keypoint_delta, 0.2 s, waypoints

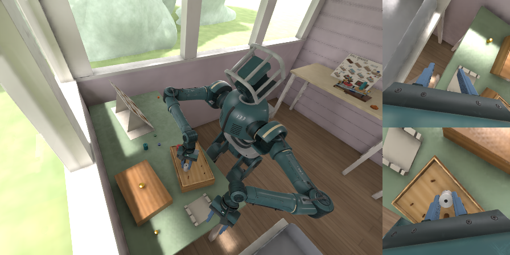R 35 843 540, -4 98 -20, -98 0 21, 28. L 161 790 228, -27 92 -28, -75 -1 67, 56. Base. Camera 949, 5 70 71, 100 -8 0

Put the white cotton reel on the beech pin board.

R500512500473500505527500494 L500500500 B500500500
